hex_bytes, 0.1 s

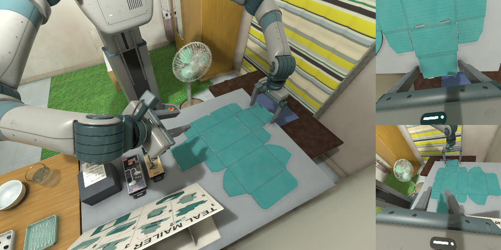R -45 395 313, 45 64 63, 56 34 -75, 44. L 333 649 554, 0 100 0, -50 0 86, 128. Base. Camera 661, -5 80 60, 100 6 0

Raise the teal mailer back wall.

800800800800800800A7C7CA7FB7EE800800800000800800800
